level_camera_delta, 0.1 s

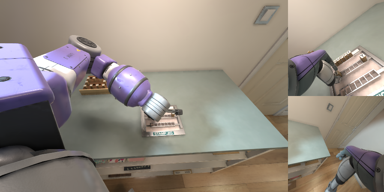R 435 210 -23, 0 100 0, 72 0 69, 96, tips 15 -12 123, 21 106 124, 4 106 125, -13 107 122. L 47 478 318, 0 100 0, 6 0 -100, 10, tips 16 -29 124, 15 -65 126, 7 -44 68, -10 -40 63. Base. Head 46 47. Camera 527, 0 74 68, 100 0 0

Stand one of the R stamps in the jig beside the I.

L498478501500500500501t499500500i500501500m500500505r500500502 B500500500 E500500
